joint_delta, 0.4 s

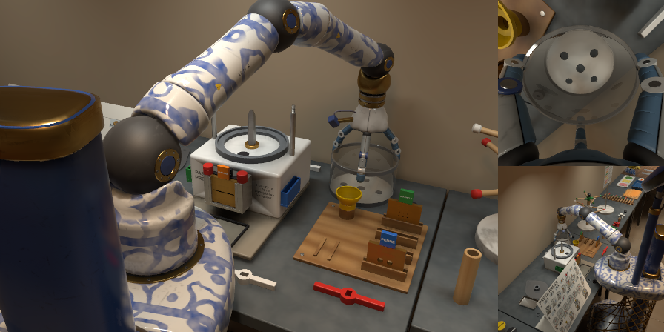R joints 23 62 -18 58 19 62 -37, 580 -322 83, 0 1 -100, 100 -7 0, 142, tips 0 -85 144, 74 42 144, -73 41 144. Torso joints 572. Base. Camera -508 -294 654, 85 20 -48, 23 -97 -2

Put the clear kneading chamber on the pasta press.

R498489498504497507501496t500526506i463480508m538480507 B500500500
